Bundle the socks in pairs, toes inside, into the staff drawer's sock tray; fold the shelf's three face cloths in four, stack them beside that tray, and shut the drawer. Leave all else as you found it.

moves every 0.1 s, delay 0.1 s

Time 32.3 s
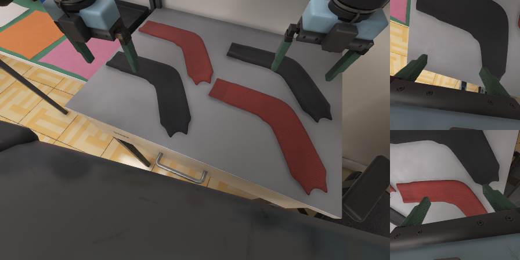C563 R561572318500600500597500475110e612526261 L453570325501600501597500475110e382527294 E515563

hold
E509490
E532465
E564431
E593399
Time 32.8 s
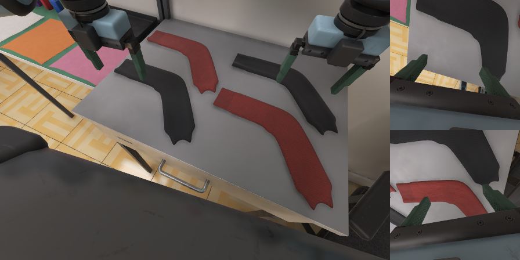C559 R567573313500600500595500469110e614528252 L459572327501600501595500468110e387529301 E519559

E610380
E612378
E597395
E567427
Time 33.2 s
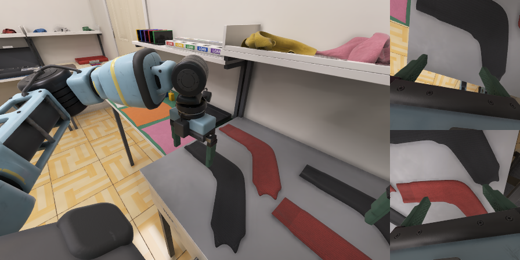C531 R597584272500600500572500430110e612539197 L506583332501600500571500430110e429540339 E545531

hold
hold
hold
hold
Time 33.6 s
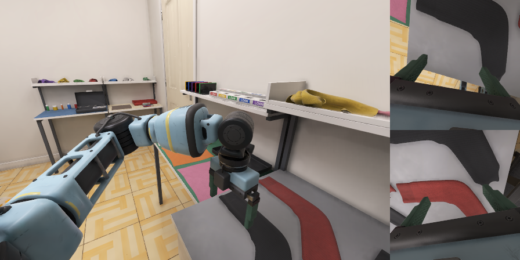C520 R603589255500600500559500419110e605543178 L524587330501600500558500419110e450544350 E555520

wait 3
E491500
E469500
E436500
E403500
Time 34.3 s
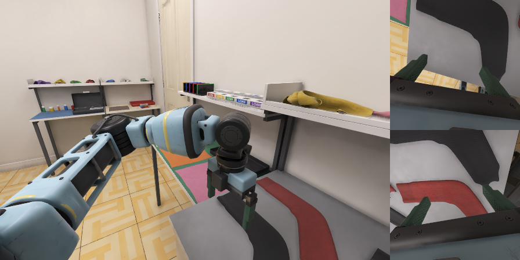C520 R602589258500600500561500421110e607543181 L520588330501600500561500421110e446544348 E553520

E376500
E361500
E360500
E372500
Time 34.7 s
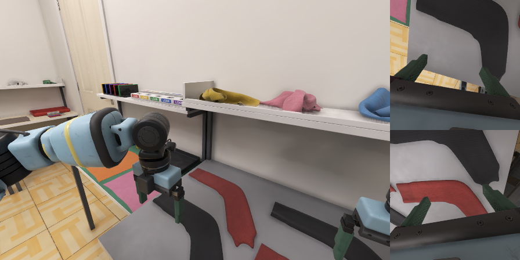C520 R577589300500600500591500458110e616543234 L471588328501600501590500457110e396544310 E526520

E396500
E431500
hold
hold
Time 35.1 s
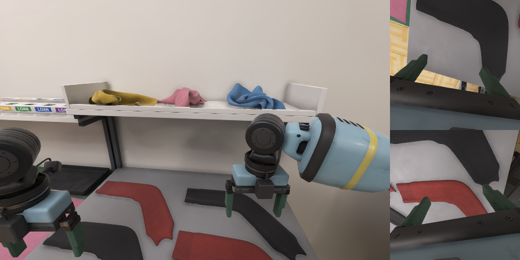C520 R533589327500600500600500505110e599543287 L427587302500600501600500504110e369544251 E498520

hold
hold
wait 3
E491502
E469507
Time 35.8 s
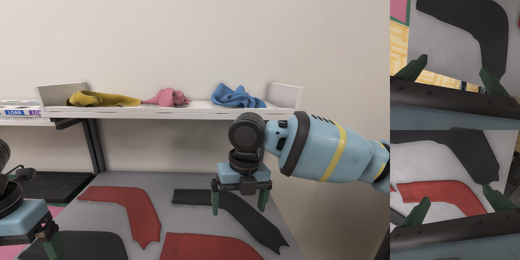C520 R528589328500600500600500510110e595543292 L423587298500600501600500509110e368544244 E495520

E438515
E405522
E377528
E360532
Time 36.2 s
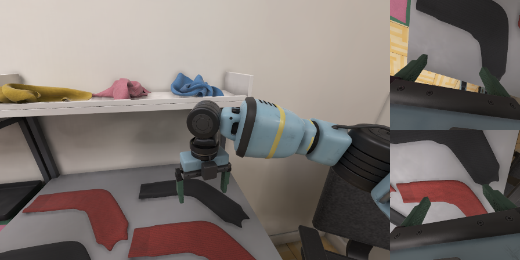C524 R499587332500600500593500537110e574542315 L407586274500600501593500536110e368543207 E479524

E354534
E362532
E381528
E411520
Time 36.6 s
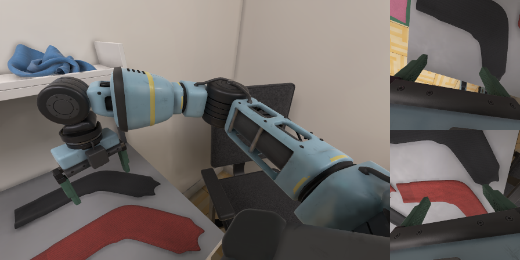C532 R439584311500600500555500583110e510538340 L396583211500600501556500583110e403539134 E444532

E446512
hold
hold
hold
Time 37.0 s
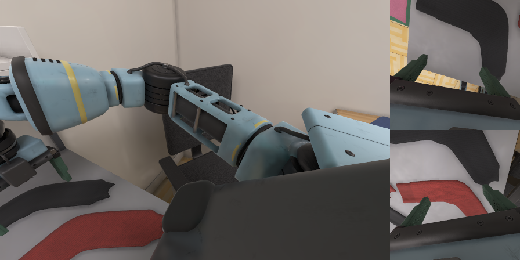C535 R420582294500600500533500594110e482537339 L403581186499600501534500594110e428538113 E430535

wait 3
E502501
E515504
E540511
E573519
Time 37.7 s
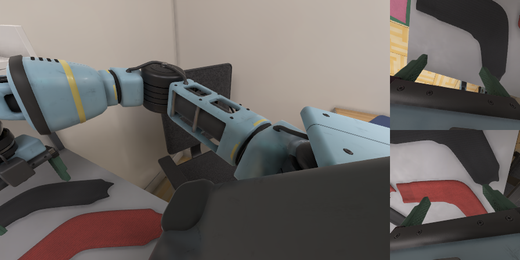C535 R421582295500600500534500594110e483537340 L403581187499600501535500594110e427538114 E431535

E605528
E631535
E648539
E654541
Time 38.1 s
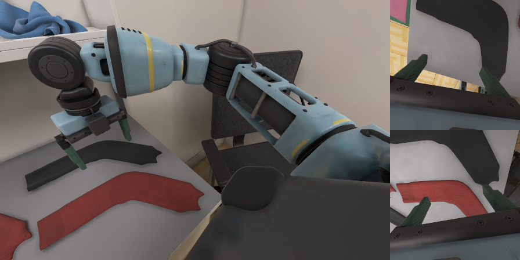C541 R452580320500600500567500574110e527535339 L395579227500600501567500574110e391536151 E453541

E649540
E634536
E609529
E576520
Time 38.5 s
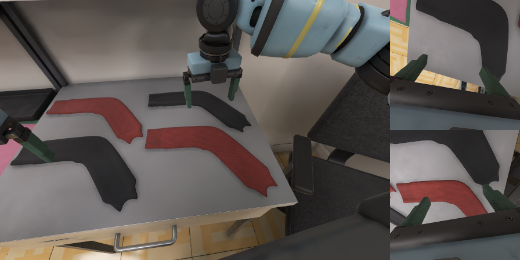C551 R518576333500600500598500519110e589531302 L417575293500600501598500518110e367532234 E490551

hold
hold
hold
hold
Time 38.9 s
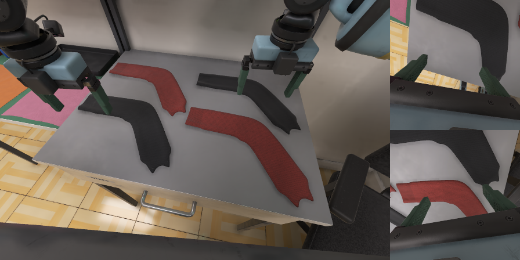C555 R544575326500600500600500493110e605529278 L436573313500600501600500493110e373530269 E505555

hold
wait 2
R495500502499503500497 L499500506501500500497
R489500504499506501500 L498500512502501500492
R482501506498509501495 L498501519503501500500
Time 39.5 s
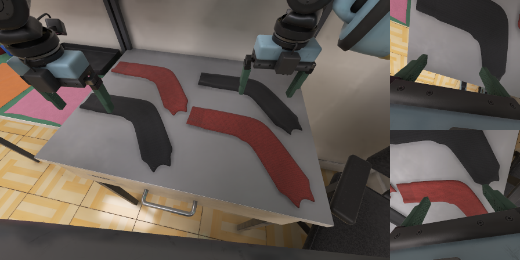C555 R544574326500600499600500491107e604529278 L437573314500600501600500492108e373530270 E505555

R478501508497512501489 L497502525504501499494
R475501509497514501500 L497503530504502499500
R472502509497515502493 L496504533505502499493
R471503509497516502500 L497505534506502500500
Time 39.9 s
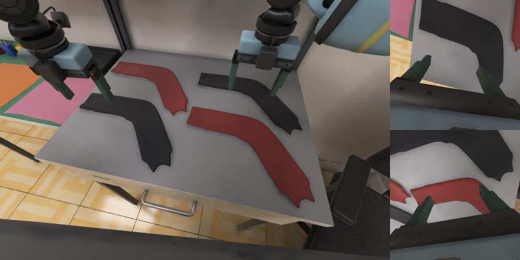C555 R535575329498600496597501474096e596530283 L435574324501600506599499490096e375531272 E505555

R471503509497516502494 L496506534506502500494e509499509
R471503509497515502500 L497507535505502499500
R470504509497515502493 L496508536505502499493
R470506508497516502500 L497510536505502500500
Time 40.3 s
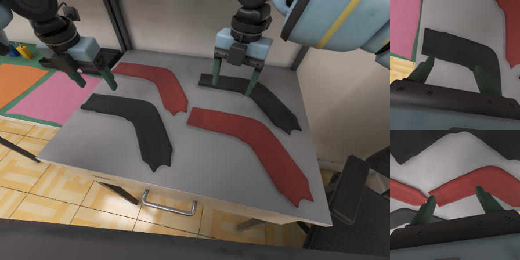C555 R523577333494599492588501452083e584531287 L434577339502599514599499487083e379533277 E505555

R470505508497516502494 L497508537506501500494
R470505507497516502500 L497508537506501499500
R469505507497515502492e472501503 L497509538506502499492
R469508507498515502500e472502503 L497511538505502499500e516504513
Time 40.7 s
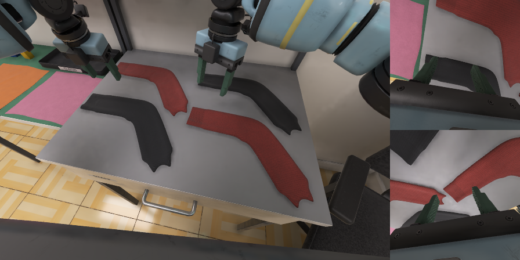C555 R510579336489599488574500433070e572533290 L432581355504598521599500484070e385535282 E505555

R469511508498515502493e474506501 L497512539505502499493e520503513
R469516507498514503500e473509501 L498513540505501499500e523505514
R469520507499514503493 L498517539505501499493
R471522506499513503500 L498517538505501499500
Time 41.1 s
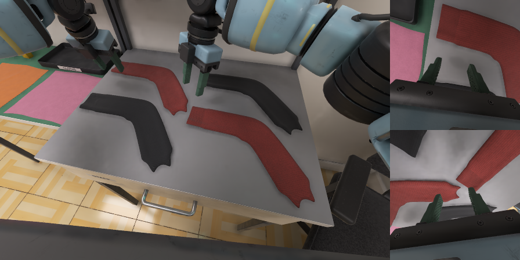C555 R496583339483598488558500418055e559535290 L431585372505596527598500482055e393537288 E505555

R474521505499511503497 L498516535504501500497
R479516504499509502500 L499513528503501500500
R485512503499507501500 L499509520
R492507502500504501500 L499505511502500500500
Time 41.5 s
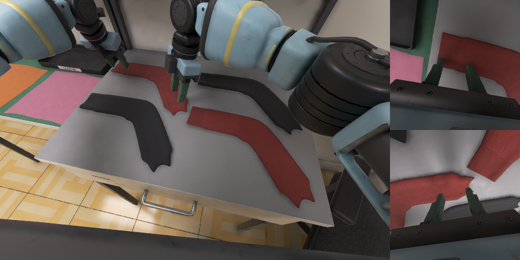C555 R485592341478597489543499410045e549540289 L430592386507595532598500480045e405541294 E505555

hold
hold
hold
R500503502 L500503499
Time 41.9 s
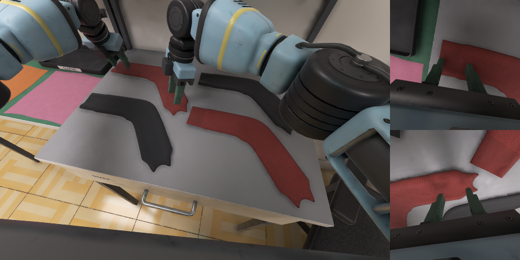C555 R483593341476597489540500408045e547541289 L430593389507594533598500480045e408542295 E505555

R500506504 L500506497
R500507504 L500507496
R501506503 L500506496500500499500
R501504502 L501504498
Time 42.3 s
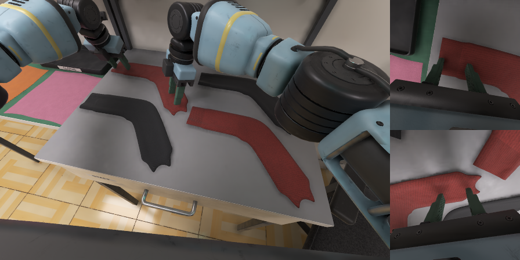C555 R483595342476597489540500408045e545542288 L430595388507594533598500480045e407543295 E505555

hold
hold
hold
R500501500
R500502500 L500502501
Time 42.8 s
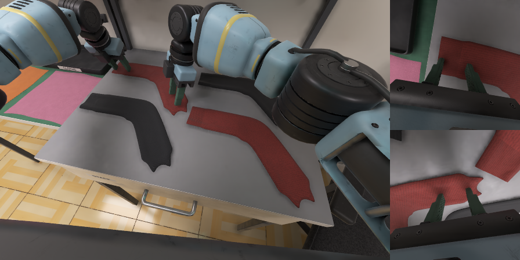C555 R483596343476597490540500408045e545543288 L430596387507594533598499480045e406544294 E505555

R499503500 L500503501
R499504500 L500504501
R499504500
R499504500
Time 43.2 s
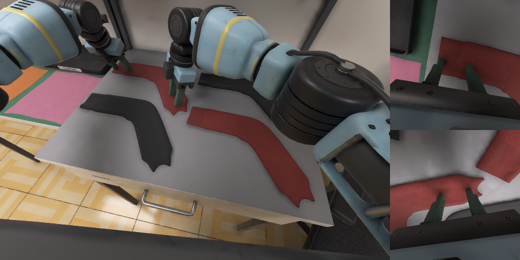C555 R483598343476597490540500408045e544543288 L430597388507594534598500480045e406544295 E505555

R499504500 L500504500500500500500
R499504500
R499504500500500500490 L500504501500500500490
R499504500500500500490 L500505501500500500490
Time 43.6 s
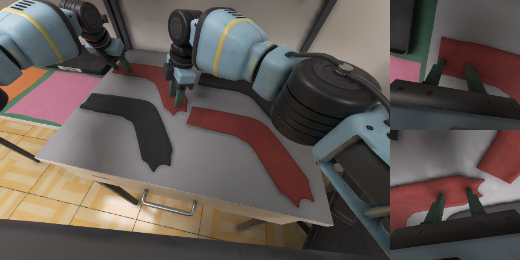C555 R483598343476597490540500408045e544544288 L430597388507594534598500480045e406544295 E505555

R499503500
hold
R500504500500500500492 L500504500499500500492
L500505500
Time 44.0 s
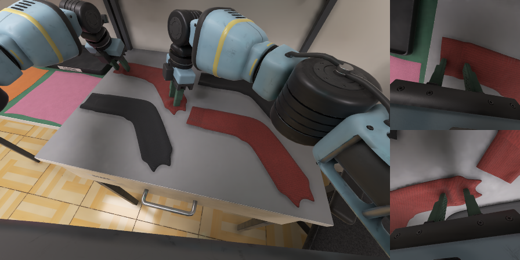C555 R482598343476597490540500408029e544544288 L430597388507594534598500480030e406544295 E505555

hold
hold
R500503501500500500492 L500505500500500500492
R500504501
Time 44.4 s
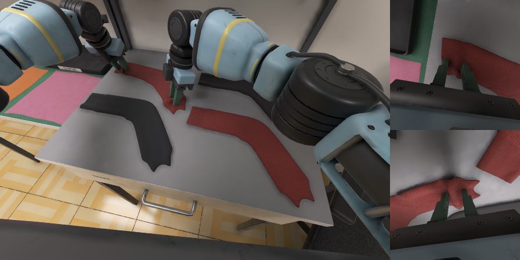C555 R482598343476597490540501408022e545544289 L430597388507594534598500480022e406544295 E505555

hold
L499505500499500500500
R500504500499500500492 L499505501499500500492
hold
hold
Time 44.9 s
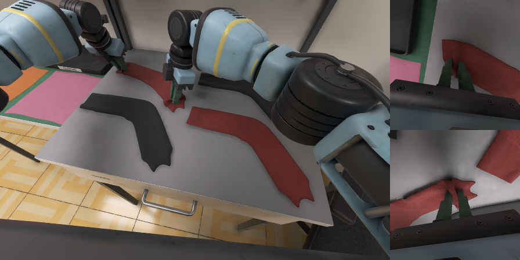C555 R482598343476597490539501408013e544544288 L430597388507594534598500480014e406544295 E505555

hold
R500504500500500500495 L500505500500500500493
L500505500500500500493
L499505500499500500504
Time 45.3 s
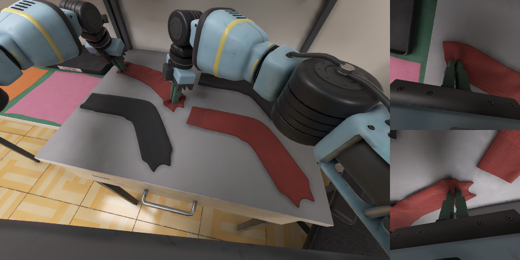C555 R482598343476596490539501408007e545544288 L430597388507594535598500480005e406544295 E505555

hold
L499505500499500500495
hold
hold
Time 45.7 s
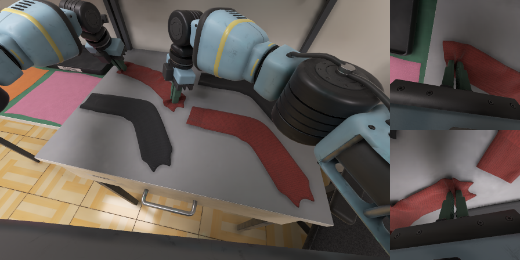C555 R482598343476596490539501408007e545544289 L430597388507594534598500480004e406544295 E505555

hold
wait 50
R500498500 L503502496
R499492500499500499500 L507497492
R498485498499499499495 L511490487
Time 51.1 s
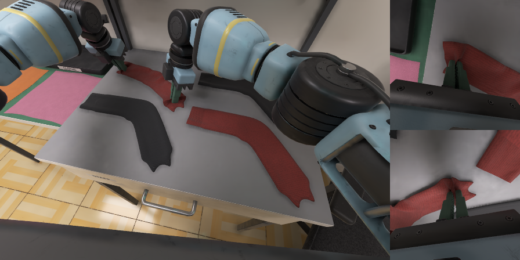C555 R482597343476597490539500408006e545544288 L431596387507594534598500480004e406544294 E505555

R498479495 L515484483500500501500
R502475493500500499500 L518479481
R506473490501500497500 L520476480499500500500
R511472485501500497500 L520472480
